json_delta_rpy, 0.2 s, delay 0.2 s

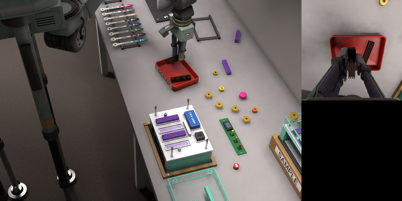R 620 -45 89, 0 0 -100, 18 -98 0, 15. Base. Camera 164 -1179 1135, 20 65 -73, 96 -29 0

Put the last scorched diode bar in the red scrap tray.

{"arm": {"grip": 0.08}}
